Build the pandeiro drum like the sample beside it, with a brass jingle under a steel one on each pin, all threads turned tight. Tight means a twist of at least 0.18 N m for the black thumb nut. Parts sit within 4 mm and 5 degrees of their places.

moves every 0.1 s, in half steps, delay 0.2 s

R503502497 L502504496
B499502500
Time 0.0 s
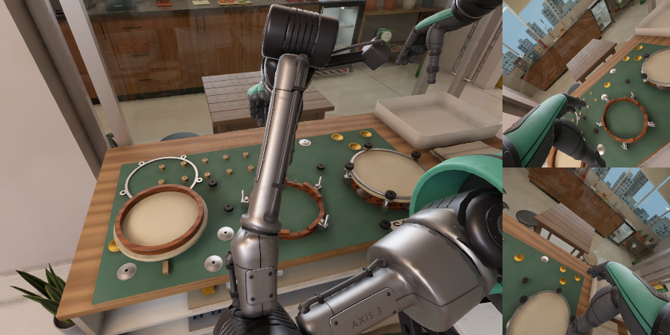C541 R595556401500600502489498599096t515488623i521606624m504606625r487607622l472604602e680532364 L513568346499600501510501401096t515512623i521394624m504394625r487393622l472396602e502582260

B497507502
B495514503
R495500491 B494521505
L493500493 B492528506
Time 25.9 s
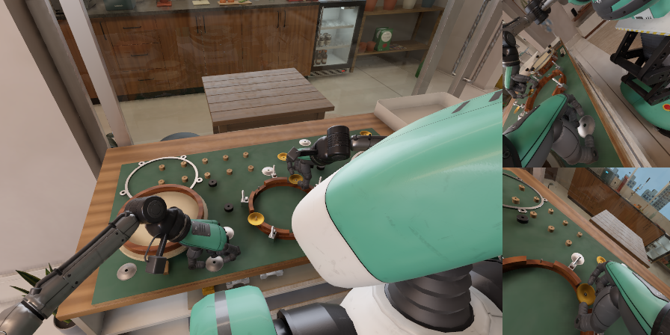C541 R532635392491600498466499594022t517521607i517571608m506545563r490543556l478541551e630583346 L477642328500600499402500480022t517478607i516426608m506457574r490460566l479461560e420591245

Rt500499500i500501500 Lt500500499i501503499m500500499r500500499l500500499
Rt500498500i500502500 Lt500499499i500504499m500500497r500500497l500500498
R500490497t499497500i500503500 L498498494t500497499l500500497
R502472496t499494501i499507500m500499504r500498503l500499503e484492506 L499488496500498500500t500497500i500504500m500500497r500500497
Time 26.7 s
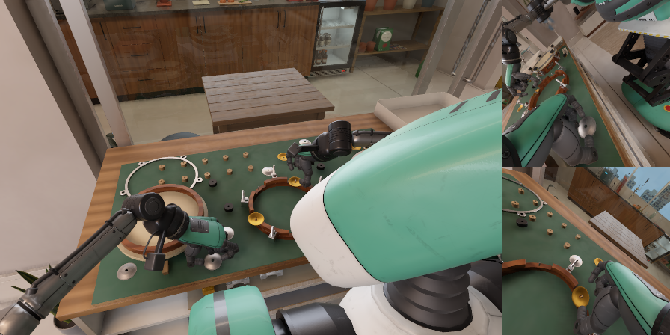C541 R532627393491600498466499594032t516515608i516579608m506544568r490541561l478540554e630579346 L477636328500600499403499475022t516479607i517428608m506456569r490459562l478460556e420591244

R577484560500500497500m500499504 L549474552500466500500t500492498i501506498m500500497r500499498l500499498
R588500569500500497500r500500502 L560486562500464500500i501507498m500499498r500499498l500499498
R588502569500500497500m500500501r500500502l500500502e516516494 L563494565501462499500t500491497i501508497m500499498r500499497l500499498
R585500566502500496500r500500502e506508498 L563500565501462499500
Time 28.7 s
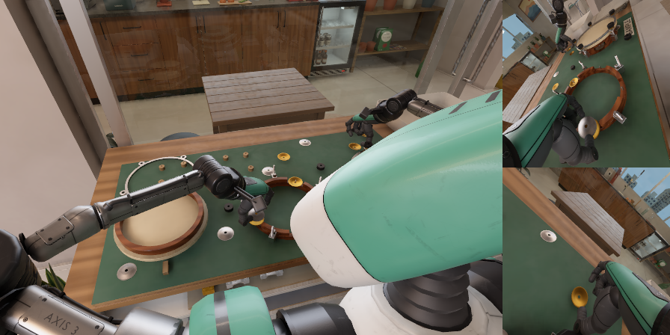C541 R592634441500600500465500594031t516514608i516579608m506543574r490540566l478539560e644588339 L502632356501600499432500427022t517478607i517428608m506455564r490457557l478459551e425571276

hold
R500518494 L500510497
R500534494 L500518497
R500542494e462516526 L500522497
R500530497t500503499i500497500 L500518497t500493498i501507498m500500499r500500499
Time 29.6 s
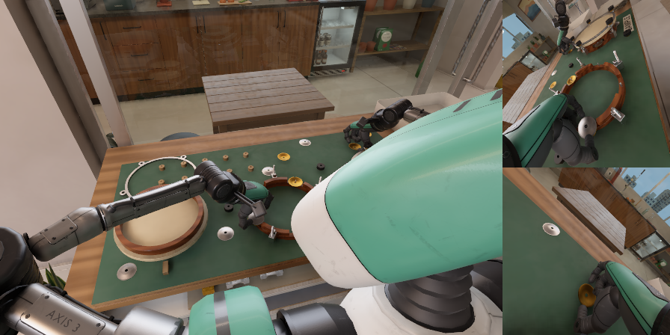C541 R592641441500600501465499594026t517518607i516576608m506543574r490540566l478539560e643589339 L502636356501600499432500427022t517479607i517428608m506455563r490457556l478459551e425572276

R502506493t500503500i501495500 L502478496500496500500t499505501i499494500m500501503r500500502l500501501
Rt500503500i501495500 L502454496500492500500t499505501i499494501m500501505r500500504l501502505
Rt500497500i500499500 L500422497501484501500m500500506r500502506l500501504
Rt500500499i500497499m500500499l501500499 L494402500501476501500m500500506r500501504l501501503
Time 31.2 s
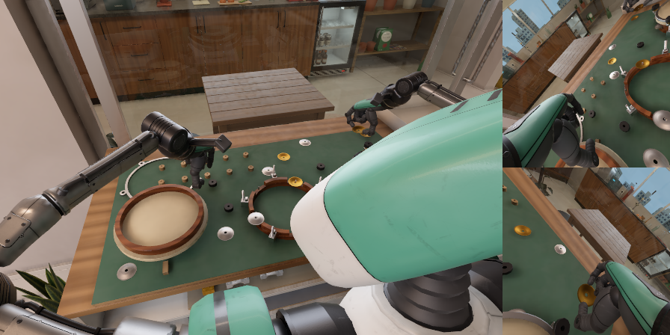C541 R585619431500600501445499584021t517521607i517571608m506544565r490542559l478541553e647583336 L470613372500600501480501402032t516485608i516421609m506457574r490460566l479461559e424568268

R438502397499476501500 L502502496
R440502396499476501500
R438502397497476500500e490498509
R438502397497478500500 Le509496535
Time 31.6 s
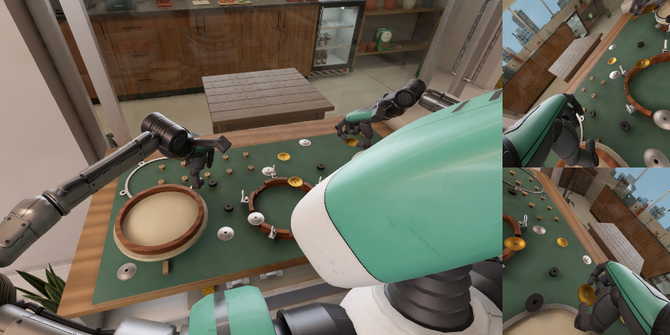C541 R573619411500600501432499573022t517521607i517571608m506545564r490543557l478541551e652584331 L470613372500600501480501402032t516485608i516421609m506457574r490460566l479461559e424568268

R438502397499476501500
R440504396499476501500
R441502397499476501500
R441502397497476500500
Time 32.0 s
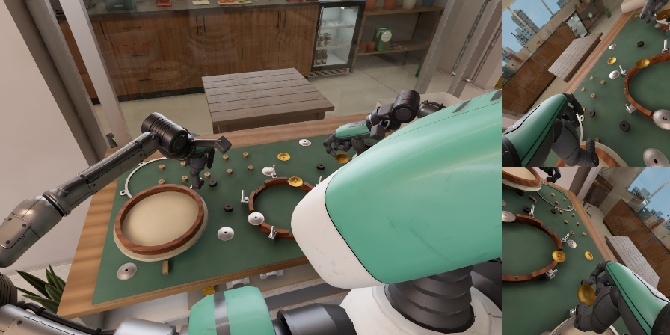C541 R561619391500600501421499561022t517521607i517571608m506545563r490543557l478541551e654584329 L470613372500600501479501402032t516485608i516421609m506457574r490460566l479461559e423569268

R442506402497476500500e468496531
R446512412500476500500
R463532437500480500500
R480550462499482501500
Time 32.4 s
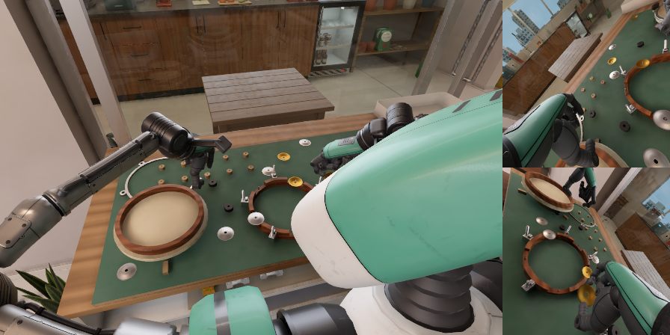C541 R549620372500600501412500547022t517521607i517571608m506545563r490543557l478541551e652583331 L470613372500600501479501402032t516485608i516421609m506457574r490460566l479461559e423569268

R493558483499486501500
R498554491499488501500
R502534496
hold
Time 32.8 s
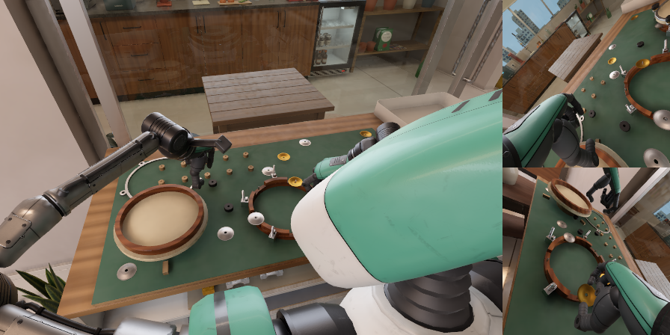C541 R546629367500600500408500538022t517521607i517571608m506545563r490543557l478541551e651585332 L470613372500600501479501402032t516485608i516421609m506457574r490460566l479461559e423569268

hold
R500500497
hold
R500504497499500501500 L505498488500502500500
R500508497494500502500 L513492472500508500500
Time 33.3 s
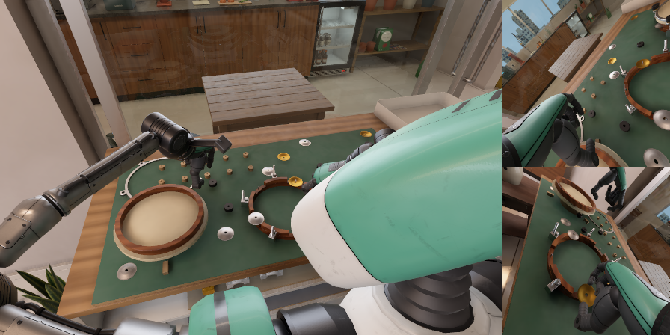C541 R546632367500600500407500537022t517521607i517571608m506545563r490543557l478541551e651587332 L470613372500600501479501402032t516485608i516421609m506457574r490460566l479461559e423569268

R500512497494500502500 L522488456500518500500
R502514496 L529490442499530499500
R502516496 L534498433497536500500
R502518496 L537504427497540500500
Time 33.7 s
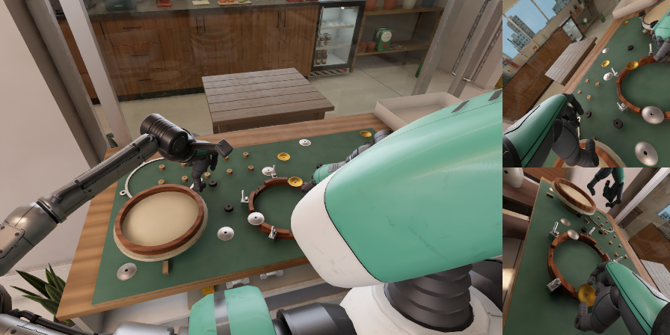C541 R546634367499600497407500536022t517521607i517571608m506545563r490543557l478541551e651588332 L473611366500600501471501404032t516485608i516421609m506457574r490460566l479461559e423570265

R500514497t500504499i501495499 L537518430499540499500
R500510497t500499500i500499500 L530532441499538499500
Ri500501500 L521548454499536499500
Rt500498500i500502500 L513560470499534499500
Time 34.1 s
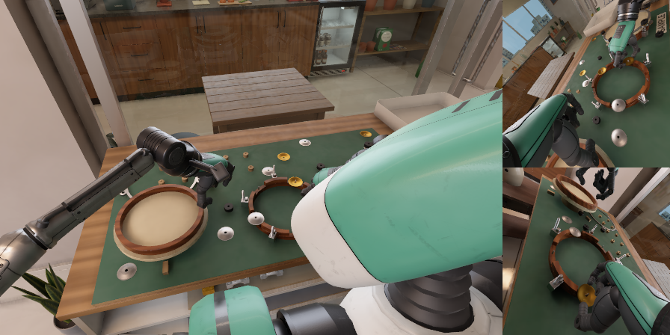C541 R546637367499600497407500536022t517521607i517571608m506545563r490543557l478541551e652589332 L481614352500600500444500417032t516485608i516421609m506457574r490460566l479461559e420576257

R500490497t500497500i500503500 L507562483499530499500
R500472497500502500500t499494501i499507500m500499505r500500503l500500503e485490516 L503558492500526500500
R501448499500508500500m500498507r500500504l500499503e482480516 L500540494500518500500
R502428496501516499500m500498508r500499503l501498506 L500520494
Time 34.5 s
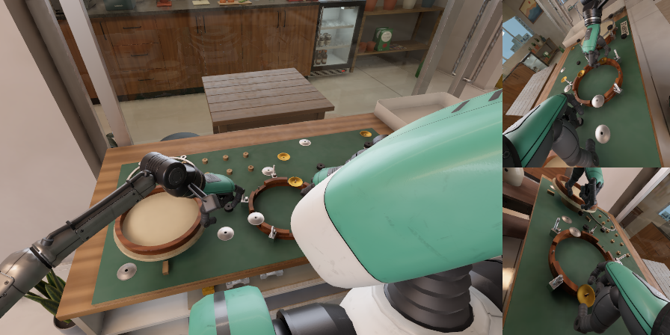C541 R546635368499600497407500537027t516518607i517575608m506545564r490543557l478541552e652588332 L482626349500600500428500431032t516485608i516421609m506457574r490460566l479461559e420580257

R504410502501522499500m500500506r500497504 L500504494
R513408512501526499500r500498504l500500503
R526418533501530499500t500501500r500499505l500500502
R542442551501532499500m500500501r500500502l500500502
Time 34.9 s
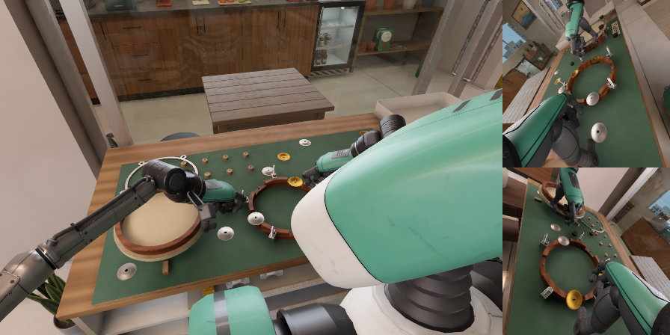C541 R547618369499600498413500549032t516514608i516579608m506543573r490540563l478539557e651582331 L482628348500600500425500434032t516485608i516421609m506457574r490460566l479461559e420580257

R554466567501532499500r500500502
R562484576501530499500e493498507
R562496576503528497500e491498508
R555504568503528497500 Le504490534
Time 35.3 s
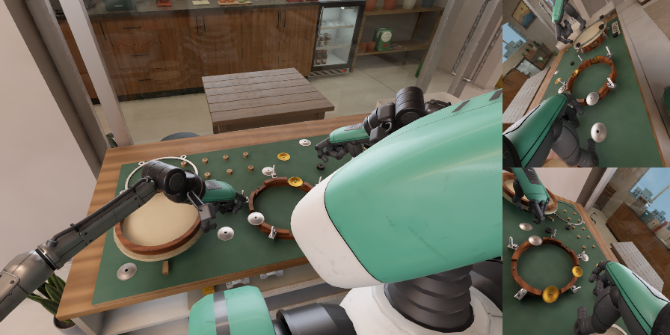C541 R557610382499600499426500567031t516515608i516579608m506543574r490540566l478539559e653580329 L482628348500600500425500434032t516485608i516421609m506457574r490460566l479461559e420580257

R545510556503524500500
R534520542501516499500
R521514527
R509508508
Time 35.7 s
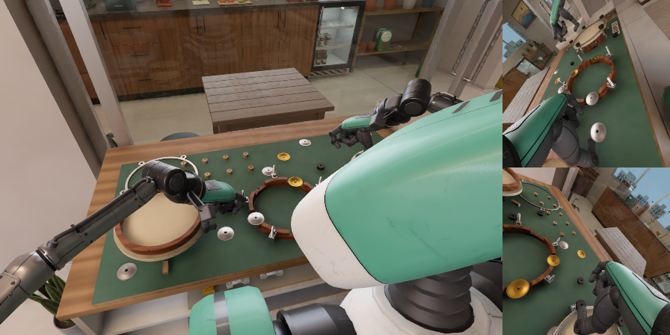C541 R566611393499600500437500578031t516515608i516579608m506543574r490540566l478539559e655581328 L482629348500600500425500434032t516485608i516421609m506457574r490460566l479461559e420581257

R503502497501500501500
hold
hold
R513494518500502500500 L500474497500496500500
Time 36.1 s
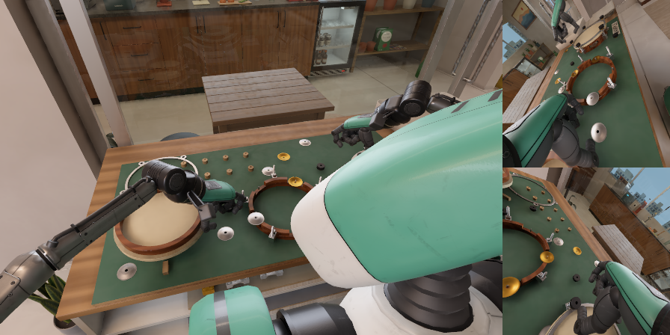C541 R568613396500600500438499579031t516515608i516579608m506543574r490540566l478539559e655582327 L482628348500600500425500434032t516485608i516421609m506457574r490460566l479461559e420581257

R527490543500506500500 L497444497500492500500
R544488568500518500500 L483414493500488500500
R555494583500530500500e462494539 L465406488500486500500
R561496593500534500500e458488540 L436414482500482500500
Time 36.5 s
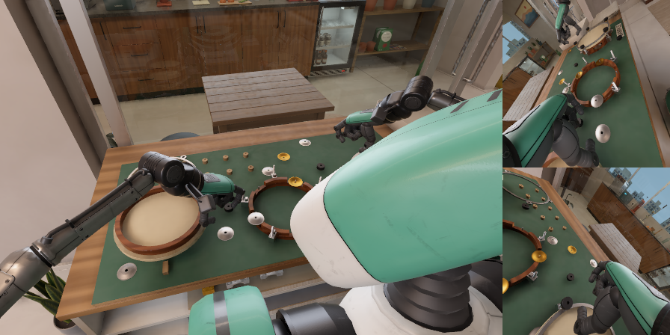C541 R573611404500600500443500582031t516515608i516579608m506543574r490540566l478539559e654582329 L481619348500600500429500430032t516485608i516421609m506457574r490460566l479461559e420579256

R562498597501532499500e452494545 L413434478500482500500
R562498597501530499500e445494549 L415454479500484500500
R562504597501528499500 L433474482497490500500
R565500600503528500500 L462484491499494501500
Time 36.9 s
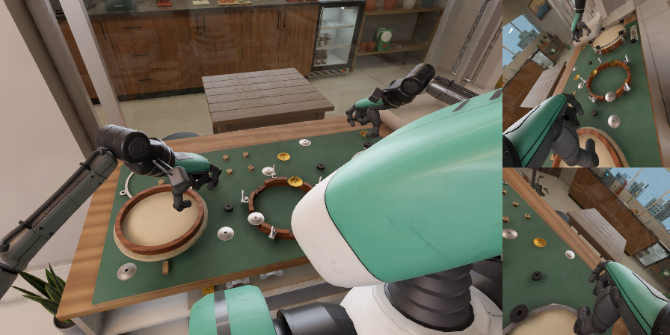C541 R585611423500600499462501593031t516515608i516579608m506543574r490540566l478539559e650580333 L467604345500600501438501422032t516485608i516421609m506457574r490460566l479461559e420583249

R565502597503528500500
R564506596501530499500
R558512593501532499500
R540522575501528499500
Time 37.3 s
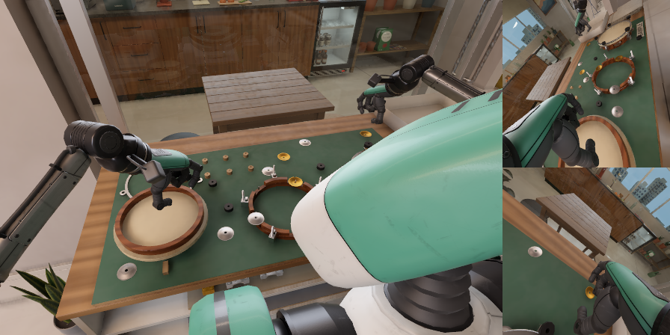C541 R598611444500600499481501598031t516515608i516579608m506543574r490540566l478539559e640579340 L462602344500600500440500420032t516485608i516421609m506457574r490460566l479461559e420584247

R522530555501522499500
R511538530501516499500
R511542512501514499500
R506544500501512499500
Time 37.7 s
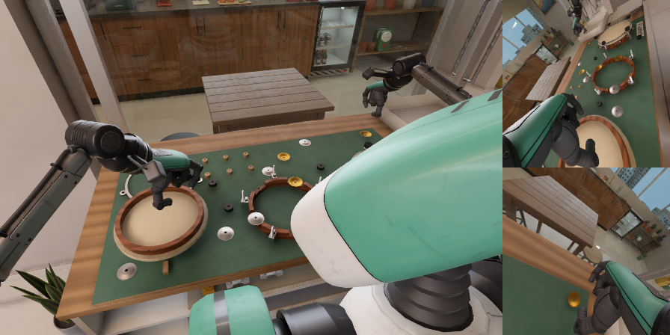C541 R605616458500600498498502600031t516515608i516579608m506543574r490540566l478539559e626580348 L462602344500600500440500420032t516485608i516421609m506457574r490460566l479461559e420584247

R493554493501510499500
R481564485501510499500
R480568480503510497500
R480556478503508500500
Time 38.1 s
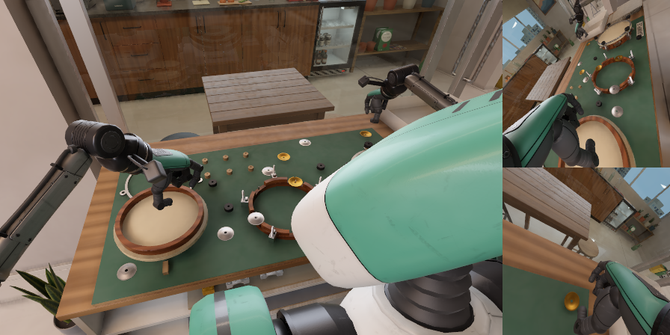C541 R608627461500600498509502600031t516515608i516579608m506543574r490540566l478539559e623584349 L462602344500600500440500420032t516485608i516421609m506457574r490460566l479461559e420584247

R477534477
L500500494
R471500480501494499500
hold
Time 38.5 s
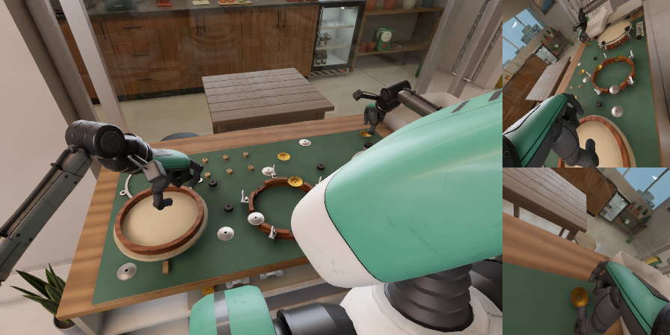C541 R609635461500600499516501599031t516515608i516579608m506543574r490540566l478539559e624587349 L462602344500600500440500420032t516485608i516421609m506457574r490460566l479461559e420584247

hold
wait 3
R473496479
hold
hold
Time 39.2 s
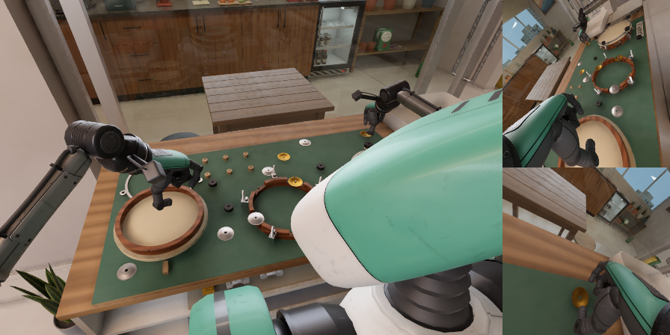C541 R609635461500600499516501599031t516515608i516579608m506543574r490540566l478539559e624587349 L462603344500600500440500420032t516485608i516421609m506457574r490460566l479461559e420584247

R473500479
hold
hold
hold
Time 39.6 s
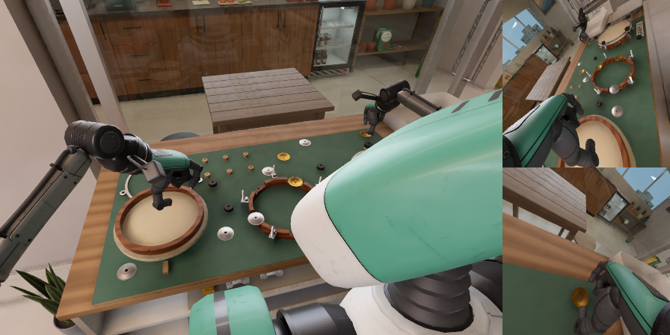C541 R608635461500600499516501599031t516515608i516579608m506543574r490540566l478539559e624587349 L462603344500600500440500420032t516485608i516421609m506457574r490460566l479461559e420584247

hold
L500500494
L498500494
R474498480 L495500494500498500500
L493500493
L493500493500498500500
L493498493500498500500
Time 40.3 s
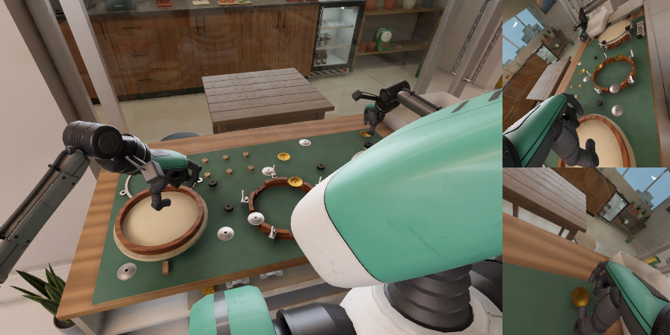C541 R609635461500600499516501599031t516515608i516579608m506543574r490540566l478539559e625587349 L460603344499600500441500420032t516485608i516421609m506457574r490460566l479461559e420584247

L492498491500496500500e502476520
L491498490e503474516
L488500489500496500500e503476516
L488502489e503476516
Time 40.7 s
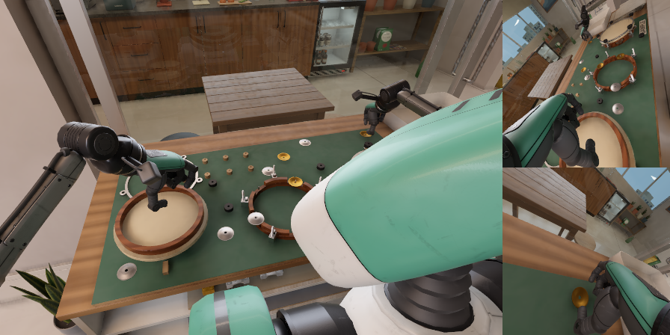C541 R609635461500600499516501599031t516515608i516579608m506543574r490540566l478539559e624587349 L459602343499600500442500418032t516485608i516421609m506457574r490460566l479461559e420585245

L488502489500496497500e502478514
L489498488e502474511
L490500485500496497500e502474511
L491502484e502472511
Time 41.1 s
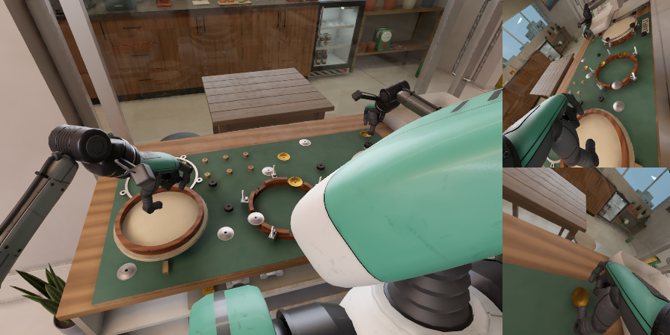C541 R609635461500600499517501599031t516515608i516579608m506543574r490540566l478539559e624587349 L456602342500600500445500417032t516485608i516421609m506457574r490460566l479461559e420588244

L492504485500498497500e502474511
L495504486
L497506487499500496500
L499506487499500496500e499480514
